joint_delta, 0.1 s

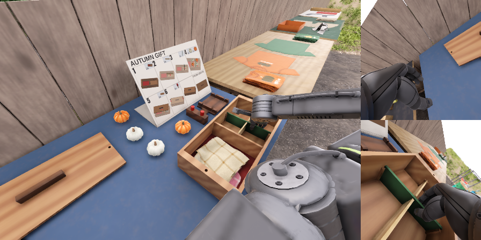R joints 52 123 -80 133 44 -67 106, 249 -563 46, -2 -7 -100, 28 -96 7, 3, tips 13 33 104, 18 49 105, 4 48 105, -10 46 103, -23 47 92. L joints 87 127 -65 138 86 -74 38, 281 458 192, 0 0 -100, -92 -40 0, 44, tips 13 -11 105, 17 -67 105, 3 -68 105, -11 -68 102, -24 -70 92. Torso joints 611. Base. Head -40 43. Camera 113 -53 487, 56 -47 -68, -64 -76 0

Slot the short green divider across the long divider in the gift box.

R500499500500499500501502t500498500i500502500m500502500r500503500l500503500 L500500500500500500500501t500500500i500500500m500500500r500500500l500500500 B500500500
